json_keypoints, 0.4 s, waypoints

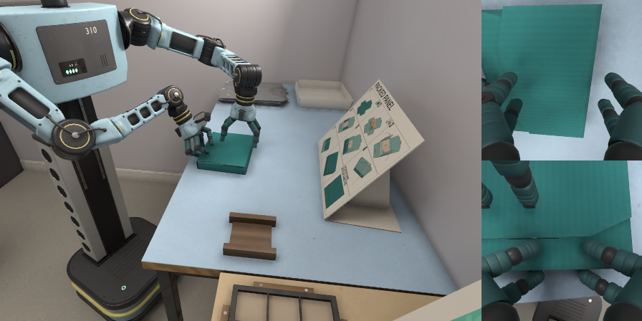R 397 182 19, 48 18 -86, 35 -94 0, 40, tips 19 -28 112, 19 28 112, -19 27 111, -19 -27 112. L 483 261 65, -8 -3 -100, 93 35 -9, 100, tips 19 57 131, 19 -59 131, -19 -59 131, -19 56 132. Base. Camera 910 -458 532, -42 72 -56, 85 52 3
{"right": {"points": [338.5, 160.0, 122.1, 386.2, 210.0, 19.5, 407.1, 154.0, 19.4], "thumb": [18.6, -28.0, 112.2], "index": [18.6, 27.9, 112.1], "middle": [-18.6, 26.9, 111.2], "ring": [-18.6, -27.5, 112.2]}, "left": {"points": [492.6, 264.9, 184.6, 538.9, 282.4, 59.9, 427.0, 240.2, 70.2], "thumb": [18.6, 57.2, 131.4], "index": [18.6, -58.9, 131.0], "middle": [-18.6, -58.9, 131.4], "ring": [-18.6, 55.6, 131.9]}, "base": [0.0, 0.0, 0.000]}

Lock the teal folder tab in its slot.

{"right": {"points": [329.7, 156.5, 134.3, 368.6, 228.5, 31.4, 406.3, 127.4, 31.4], "thumb": [20.6, -51.1, 132.8], "index": [18.6, 54.1, 132.7], "middle": [-18.6, 44.9, 131.2], "ring": [-18.6, -45.7, 131.4]}, "left": {"points": [474.3, 279.6, 197.3, 536.8, 291.5, 76.1, 409.5, 257.7, 78.7], "thumb": [18.7, 65.9, 131.3], "index": [18.6, -65.9, 131.0], "middle": [-18.6, -66.0, 131.4], "ring": [-18.6, 65.7, 130.8]}, "base": [0.1, 0.1, 0.000]}
